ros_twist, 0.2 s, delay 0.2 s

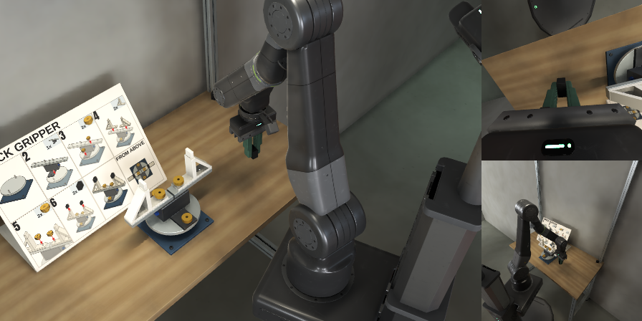R 331 -221 152, 0 -1 -100, 49 87 -1, 16. Base. Camera -84 702 1131, 31 -63 -71, -90 -44 0

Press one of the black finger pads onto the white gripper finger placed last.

twist: {linear: {x: 0.167, y: 0.193, z: 0.174}, angular: {x: -0.01, y: 0.03, z: 0.31}}
gripper: {position: 0.000}
cmd_vel: {linear: {x: 0.000, y: 0.000}, angular: {z: 0.00}}
